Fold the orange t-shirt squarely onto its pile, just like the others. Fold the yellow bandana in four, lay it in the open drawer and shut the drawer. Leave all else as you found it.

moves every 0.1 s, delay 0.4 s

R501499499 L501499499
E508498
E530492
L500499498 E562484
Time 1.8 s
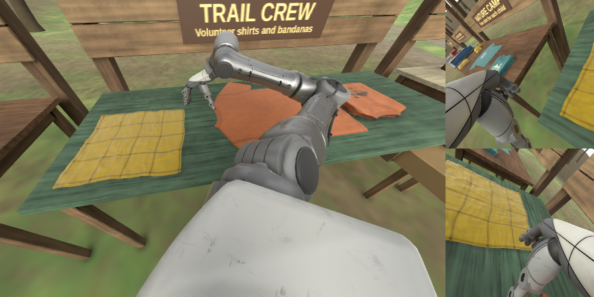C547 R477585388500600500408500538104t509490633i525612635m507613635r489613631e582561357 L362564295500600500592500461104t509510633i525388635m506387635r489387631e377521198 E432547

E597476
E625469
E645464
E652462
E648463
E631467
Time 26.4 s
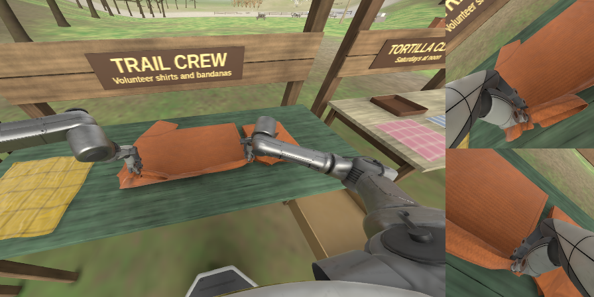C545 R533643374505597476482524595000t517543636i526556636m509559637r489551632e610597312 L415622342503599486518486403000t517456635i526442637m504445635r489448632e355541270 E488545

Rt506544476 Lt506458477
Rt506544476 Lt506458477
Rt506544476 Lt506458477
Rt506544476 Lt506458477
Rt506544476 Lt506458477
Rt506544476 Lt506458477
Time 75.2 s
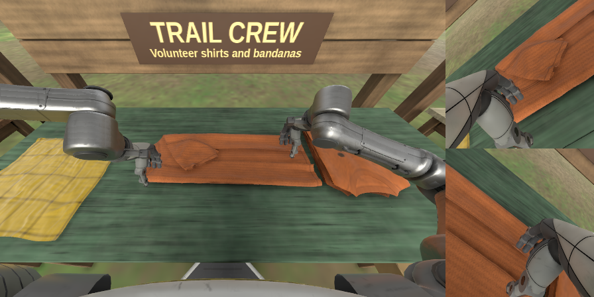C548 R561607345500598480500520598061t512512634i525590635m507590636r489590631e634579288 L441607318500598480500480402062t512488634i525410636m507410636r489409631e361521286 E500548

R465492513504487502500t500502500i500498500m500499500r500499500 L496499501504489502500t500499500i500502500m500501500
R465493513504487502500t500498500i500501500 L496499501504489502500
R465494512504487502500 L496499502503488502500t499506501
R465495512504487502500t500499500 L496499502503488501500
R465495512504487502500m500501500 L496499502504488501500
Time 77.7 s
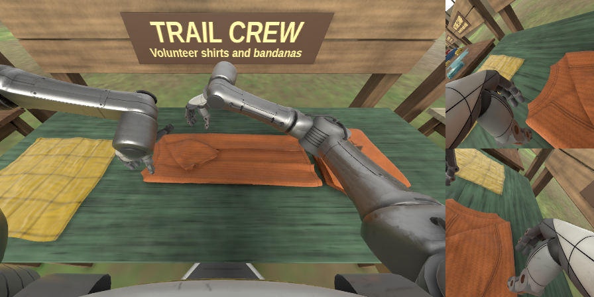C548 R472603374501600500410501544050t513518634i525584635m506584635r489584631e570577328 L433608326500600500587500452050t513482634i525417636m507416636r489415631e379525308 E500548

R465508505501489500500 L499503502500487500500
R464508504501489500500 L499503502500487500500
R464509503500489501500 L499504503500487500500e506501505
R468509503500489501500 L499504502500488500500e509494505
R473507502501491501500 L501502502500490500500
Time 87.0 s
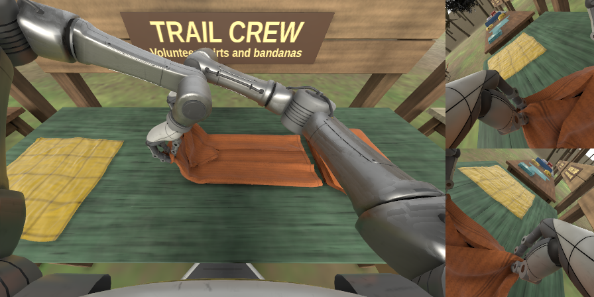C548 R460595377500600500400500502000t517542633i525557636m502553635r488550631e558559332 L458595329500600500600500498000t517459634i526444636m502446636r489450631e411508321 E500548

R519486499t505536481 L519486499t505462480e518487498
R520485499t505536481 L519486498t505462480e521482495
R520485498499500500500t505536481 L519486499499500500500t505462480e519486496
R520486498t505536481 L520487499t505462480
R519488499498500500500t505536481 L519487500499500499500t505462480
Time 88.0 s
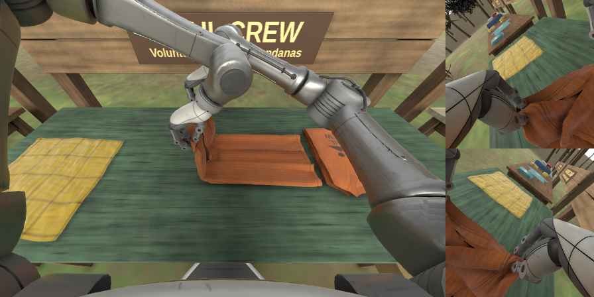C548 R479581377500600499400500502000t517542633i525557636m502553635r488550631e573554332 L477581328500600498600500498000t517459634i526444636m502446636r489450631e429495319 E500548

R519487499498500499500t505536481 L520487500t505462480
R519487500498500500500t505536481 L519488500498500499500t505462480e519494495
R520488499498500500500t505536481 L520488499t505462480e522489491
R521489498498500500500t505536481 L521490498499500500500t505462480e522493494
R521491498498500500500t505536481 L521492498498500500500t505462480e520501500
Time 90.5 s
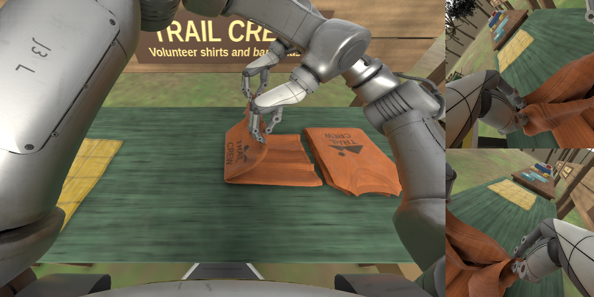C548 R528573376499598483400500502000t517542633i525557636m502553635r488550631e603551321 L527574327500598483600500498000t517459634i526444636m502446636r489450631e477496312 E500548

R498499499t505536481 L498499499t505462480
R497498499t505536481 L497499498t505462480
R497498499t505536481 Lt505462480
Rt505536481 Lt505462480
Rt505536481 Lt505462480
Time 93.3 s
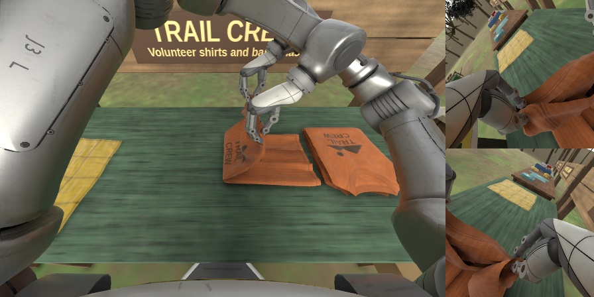C548 R525574376500598482400500501000t517542633i525557636m502553635r488550631e601551322 L525574327500599483600500499000t517459634i526444636m502446636r489450631e474495313 E500548

R483499499t505536481 L484499500t505462480 B500489496
R482498500500499500500t505536481 L484499500500499500500t505462480 B500488496
R481499500500499500500t505536481 L482499499t505462480 B500487495
R481499499500499500500t505536481 L481499499500499500500t505462480 B500486495
R479499498t505536481 L481499499t505462480 B500486494
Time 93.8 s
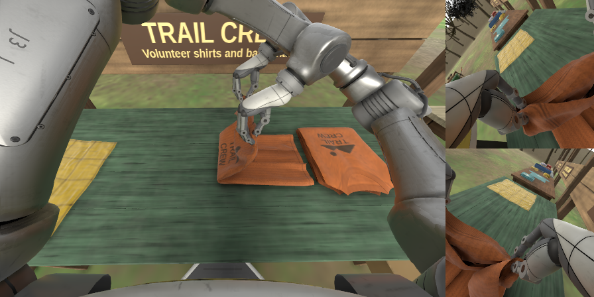C548 R520575376500599483400500500000t517542633i525557636m502553635r488550631e597551324 L519575327499599483600501500000t517459634i526444636m502446636r489450631e470494314 E500548

R478498499500499500500t505536481 L480499499500499500500t505462480 B500485494
R477499499t505536481 L479499499500498500500t505462480 B500484494
R476499499501499500500t505536481 L478499499t505462480 B500484494
R476499498501499500500t505536481 L478499499t505462480e483496500 B500484494
R475499498500498500500t505536481 L477499499500499500500t505462480 B500483494
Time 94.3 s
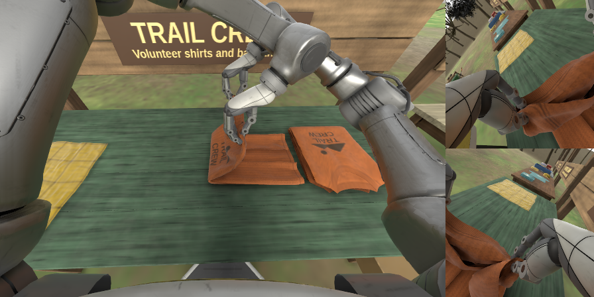C548 R509575377500598482400500498000t517542633i525557636m502553635r488550631e589551327 L509575328500599483600500501000t517459634i526444636m502446636r489450631e461491315 E500548

R474499498t505536481 L476499498500498500500t505462480 B500482494
R475499498500499500500t505536481 L477499498t505462480 B500482493
R475499499501499500500t505536481 L477499498499499500500t505462480 B501482493
R474499498501499500500t505536481 L477499498499499500500t505462480 B501482493
R474499498500499500500t505536481 L477499499500498501500t505462480 B500482493
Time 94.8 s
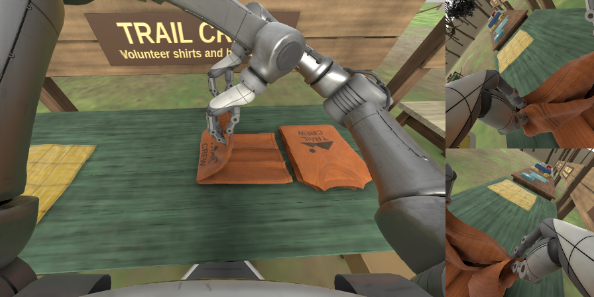C548 R496574377500598482400500496000t517542633i525557636m502553635r488550631e580550330 L498575328501599483600500504000t517459634i526444636m502446636r489450631e451489315 E500548

R475499498500499500500t505536481 L476499499t505462480 B500482493
R476498497501499500500t505536481e476494502 L477499497500499500500t505462480e481497497 B500483494
R476499497501499500500t505536481e477494503 L478499497500499500500t505462480 B500483494
R476499497500499500500t505536481e476496502 L478499498t505462480 B500483494
R477498498500499500500t505536481e474496502 L479499498500498500500t505462480 B500483494
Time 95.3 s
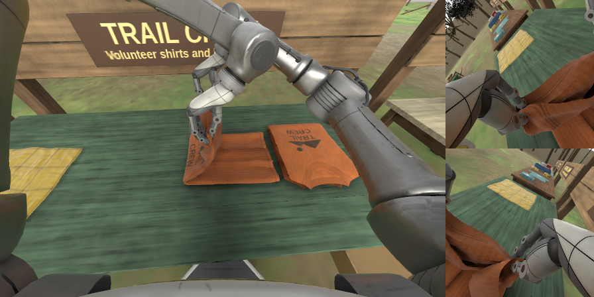C548 R483574376501598482400500494000t517542633i525557636m502553635r488550631e568549332 L486574328501598483600500507000t517459634i526444636m502446636r489450631e440488315 E500548

R478499498t505536481e476497500 L480499498t505462480 B500484494
R478500497501499500500t505536481e477496500 L480500498t505462480 B500485494
R480499497501499500500t505536481 L481499498500499501500t505462480 B500486494
R481499497t505536481 L483499497t505462480 B500486495
R482499497500499501500t505536481 L484499497t505462480 B500487495
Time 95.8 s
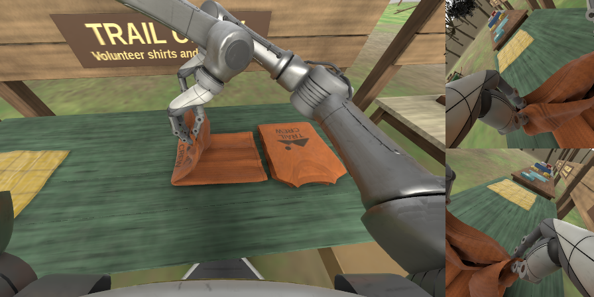C548 R471574376502598482400500492000t517542633i525557636m502553635r488550631e557547333 L475574327502598483600500509000t517459634i526444636m502446636r489450631e430486313 E500548

R484498498t505536481 L485499498500499500500t505462480 B500488495
R485499497500499500500t505536481 L486499498t505462480 B500489495
R486500497t505536481 L487499498500499500500t505462480 B500489496
R487499497501499500500t505536481 L489499498t505462480 B500490497
R490498498t505536481 L491499498t505462480 B500492497
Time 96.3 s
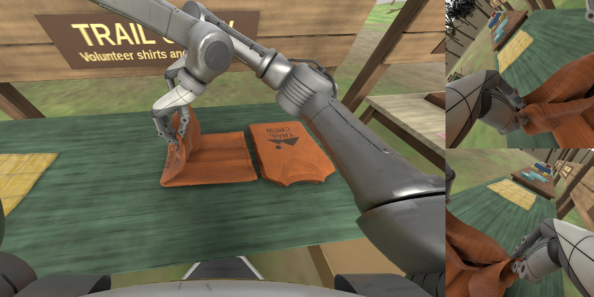C548 R462574376501598483401500490000t517542633i525557636m502553635r488550631e549545333 L467574327501598483600500510000t517459634i526444636m502446636r489450631e422485311 E500548

R491498498t505536481 L492499497500499500500t505462480 B500493498
R493499498t505536481 L493499498t505462480 B500494498
R494499498500499500500t505536481 L494500498t505462480 B500495498
R496499498t505536481 L496499499t505462480 B500497498
R498499498t505536481 L498499499t505462480 B500498499
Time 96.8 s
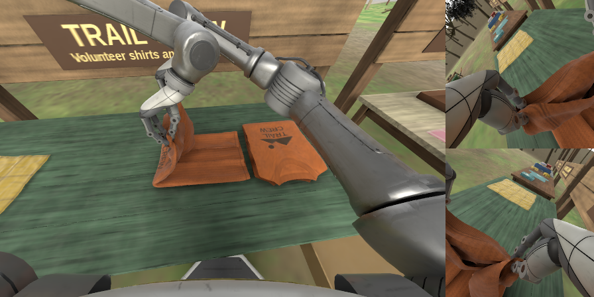C548 R455574375502599483401500489000t517542633i525557636m502553635r488550631e541544332 L461574327502598483599500511000t517459634i526444636m502446636r489450631e416486309 E500548

Rt505536481 Lt505462480
Rt505536481 Lt505462480
R501499498t505536481 Lt505462480
Rt505536481 Lt505462480
Rt505536481 Lt505462480
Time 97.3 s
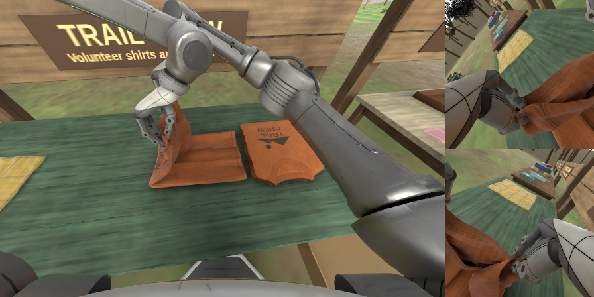C548 R452574375502599483401500488000t517542633i525557636m502553635r488550631e538543331 L458574326502598483599500512000t517459634i526444636m502446636r489450631e414486309 E500548

Rt505536481 Lt505462480
Rt505536481 Lt505462480
Rt505536481 Lt505462480
Rt505536481 Lt505462480
Rt505536481 Lt505462480
Rt505536481 Lt505462480
R502499498t505536481 L502499499t505462480
R505500499t505536481 L504500499t505462480
R508502499500500501500t505536481 L508502500500500501500t505462480
R512504500500500502500t505536481 L512504500501500501500t505462480
R516505501501500503500t505536481 L515505501501500501500t505462480
R518506501501501503500t505536481 L518506501501500502500t505462480
R519507501501501503500t505536481 L519508501t505462480
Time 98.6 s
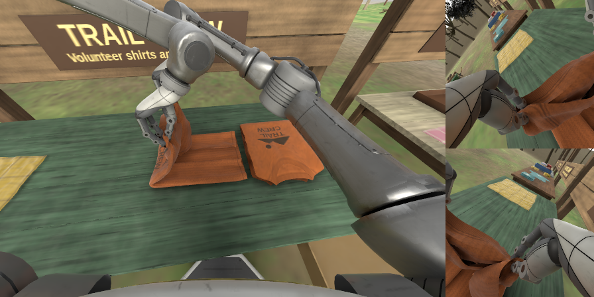C548 R453575375502599483401500488000t517542633i525557636m502553635r488550631e539544331 L459575326502598483599500512000t517459634i526444636m502446636r489450631e415486309 E500548

R520508501500500503500t505536481 L520508501501500502500t505462480
R520509501500500503500t505536481 L520509501t505462480
R520509501501500503500t505536481 L519509501501500501500t505462480
R519509501501500503500t505536481 L519509501501500502500t505462480e524506508
R518509500500500503500t505536481 L519509501502500502500t505462480
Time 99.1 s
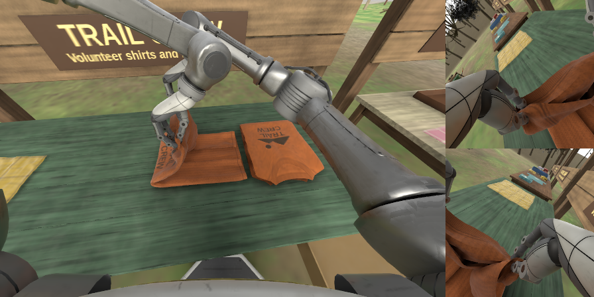C548 R461578376497599485401495489000t517542633i525557636m502553635r488550631e549549333 L467579328499599484599503512000t517459634i526444636m502446636r489450631e423488313 E500548

R518510500500501503500t505536481 L518510501502500502500t505462480
R518510501501501503500t505536482 L518510501t505463480
R519511501501500503500t505536482 L518510501501500502500t505463480
R518511501501500503500t505536482e516510498 L517511501501500502500t505462480
R518511501501500503500t505536482e516510497 L517512501501500502500t505463480
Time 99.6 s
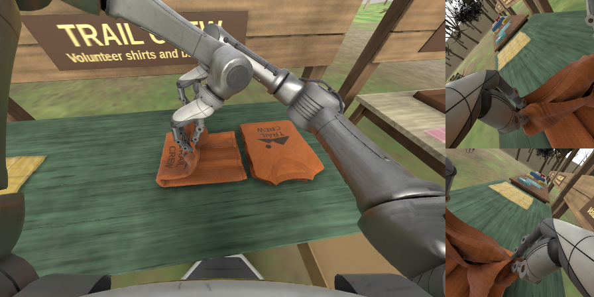C548 R470584377491599485401490489000t517542633i525557636m502553635r488550631e560556333 L476584329496599486599506512000t517459634i526444636m502446636r489450631e435491317 E500548

R517511501501500504500t505536481e516512496 L517511501502501502500t505463480
R517511500501501504500t505536481i495476489 L517511500502501502500t505463480
R517512500500501504500t505536481 L516512500502500502500t505463480
R516512501500500503500t505536481i495476488m503488494 L516513500501500502500t505463480
R515513501501500503500t505536481 L515513501501500502500t505463480
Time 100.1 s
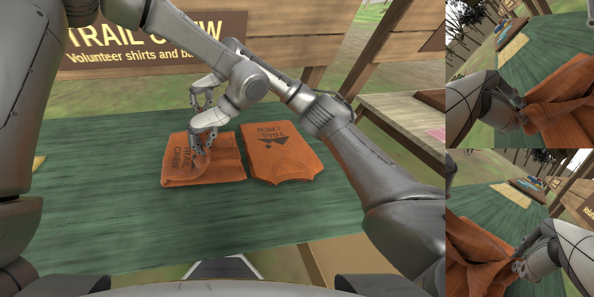C548 R479590378486598488402484489000t517542634i525558636m502553635r488550631e570563331 L485590330492599487599510512000t517459634i526444636m502446636r489450631e447496320 E500548

R515513501501500504500t505536481m502487493 L515513501501500502500t505463480
R515514500501500505500t505537481i495476488m498485492 L515513501502500502500t505463480
R514514500501500504500t505537481 L515514500502500502500t505463480
R514515500501501504500t505537481 L513515500502501502500t505463480
R513515501501501504500t505537481i495475488 L512516500502501502500t505463480e522515500
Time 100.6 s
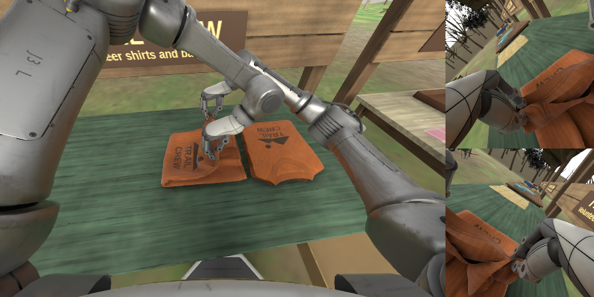C548 R488597379478597489403477490000t517542634i525557636m506555636r489551631e581572327 L495597331487599490598514512000t517459634i526444636m502446636r489450631e460503322 E500548

R513516500502500505500t505537481 L512516500502500503500t505463481
R512517500502500505500t505537481 L512516500502500503500t505463481
R510518500501500506500t505537481 L510517500502500503500t505463480
R508517500501500506500t505537481 L508517500502500503500t505463480
R505516499501500506500t505537481 L505516500502500503500t505463480
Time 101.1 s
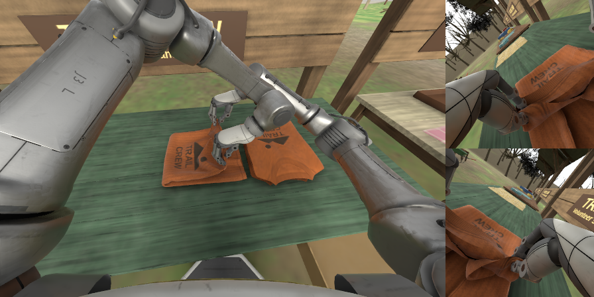C548 R495605380471595491405470490000t517543634i525557636m508555637r489552631e586578324 L501605331483598493598518511000t517459634i526444636m502446636r489450631e469509323 E500548

R504514499502500505500t505537481 L503514499502500503500t505463481
R502511499501500503500t505537481 L502510499502500502500t505463481
R501507499501500502500t505537481 L501507499501501501500t505463481
R500503499t505537481i494474488 Lt505463480
Rt505537481 Lt505463480
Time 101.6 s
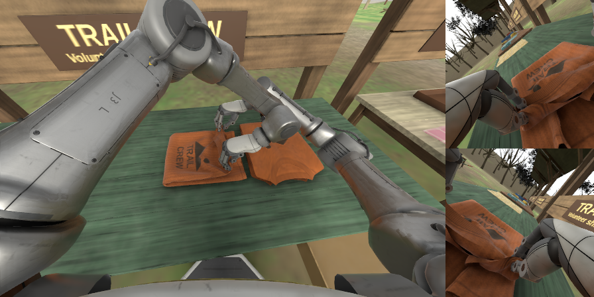C548 R499614380460592494409460489000t517543634i525557636m508555637r489552631e590587319 L505614332476597495596524512000t517458634i526444636m502446636r489450631e479518322 E500548

Rt505537480 Lt505463481
Rt505538480 Lt505463481
Rt505538480 Lt505463481
R499499499t505538480 Lt505463481
Rt505538480 Lt505463480
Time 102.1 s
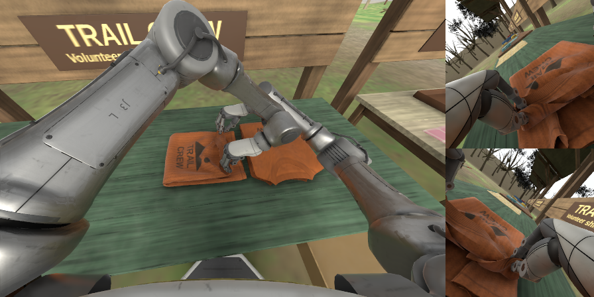C548 R500616380458591495410458488000t517542634i526556636m508555637r489552631e590591317 L506616332475597497596525512000t517458634i526444636m502446636r489450631e481521322 E500548

Rt505538480 Lt505463480
Rt505538480 Lt505463481
Rt505538480 Lt505463481
Rt505538480 Lt505463481
Rt505538480 Lt505463481
Rt505538480 Lt505463481
Rt505538480e501493503 Lt505463481
Rt505538480e505486504 Lt505463481
R499499499t505538480e506483505 Lt505463481
R498498499500500498500t503531485i495482492m498491494r500505501e503483506 L498499499501499499500t503470486i495516492m504508495r500494501
R498498499501500495500t499504497i499505500m499512500r500521503 L498498499501499496500t499496497i499493500m504490500r500477504
R497496499501500492500t495473501i501529500m500529500r500537501 L497497498501500494500t495524501i502469502m502470501r499459503
R497497498501500491500t494463501i502530500m499531500r500530500 L497497498501500493500t494534501i500465500m501463500r500465499
R497496498502500491500t494465500i500524498m499521498r500515498 L497497499501500494500t494534500i499472498m501471498r500479497
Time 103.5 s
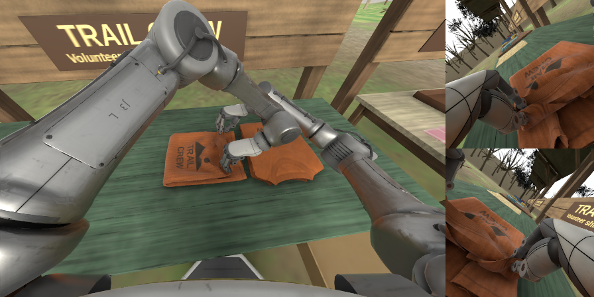C548 R499617380458591495410458488000t517542634i526556636m508555637r489552631e592586318 L506617332475597497596525512000t517458634i526444636m502446636r489450631e481521322 E500548

R497497498502500491500t498485499i500514498m499514498r500509498 L498498499501500494500t498516499i498488498m501488498r501493497
R497496499501500491500t500497499i500507499 L498498498501500493500t499504499i499497499
R497497498501500491500m500504500 L497497498500500493500
R497497498502500491500m500501500 L497497499500500494500
R497497498502500491500 L497497499501500494500
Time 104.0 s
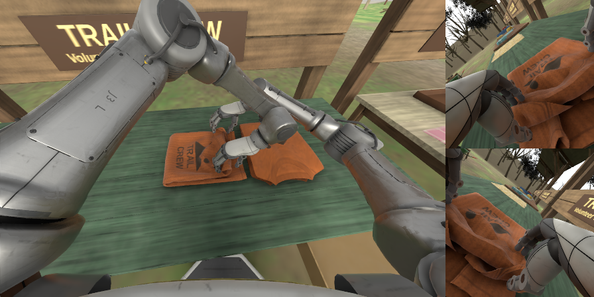C548 R499616380471596497405471488063t512508634i525588636m506588636r488588633e592578322 L506616332485599498598515513068t512491634i525408636m507407635r488407632e475517323 E500548

R497496499501500491500 L498498499501500493500
R497497499501500491500 L497497498501500493500
R497497499502500491500 L497497499501500494500
R497498498502500491500 L497497499501500494500
R497497498501500491500 L498498499501500493500
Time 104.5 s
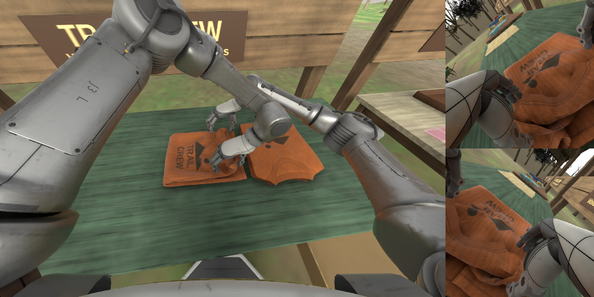C548 R499615380485599498402485487070t512508634i525594636m506594635r488594631e590573324 L505615332495600499599505513070t512492634i525407635m507406635r489406631e469514324 E500548

R497497498501500491500 L497498498501500493500e487495501
R497497499502500491500 L497498498501500494500
R497497499502500491500 L498497499501500494500
R497497498501500491500e486485506 L498497499500500494500
R497498498501500491500 L498498499500500494500
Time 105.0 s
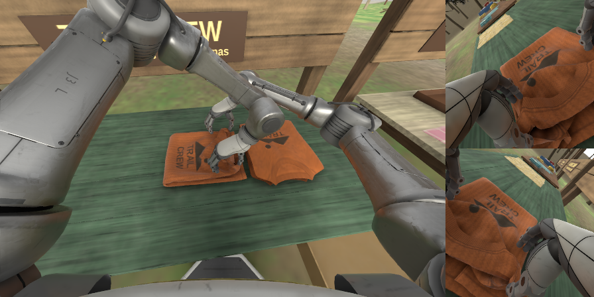C548 R498614380502600500401502487070t512508634i525594636m506594635r488594631e586567327 L505614332507600501599493513070t512492634i525407635m507406635r489406631e462511325 E500548

R498498499501500494500e489486505 L498498499501500495500
R499498499501500497500
hold
hold
hold
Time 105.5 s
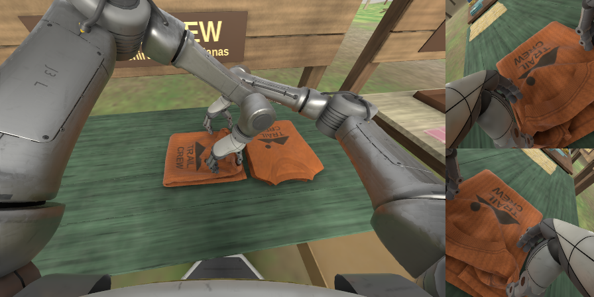C548 R498614380519598502403519487070t512508634i525594636m506594635r488594631e580559330 L505613332519598502597481512070t512492634i525407635m507406635r489406631e454508326 E500548

hold
hold
hold
hold
hold
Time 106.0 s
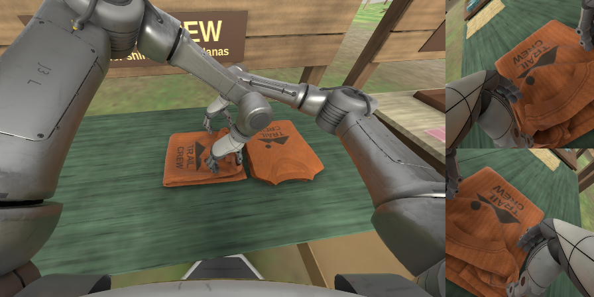C548 R498613380520598503403521488070t512508634i525594636m506594635r488594631e580558330 L505613332520598503597480512070t512492634i525407635m507406635r489406631e454508326 E500548

Le508493496
Le519480488
L500499498e526474483
R500499498 Le527476481
L499499500e525480482
R499502499500500498500 L497501502500500498500e512489490
R498504499501500496500 L496503502500500496500
R497506498501500493500 L495505503501500493500
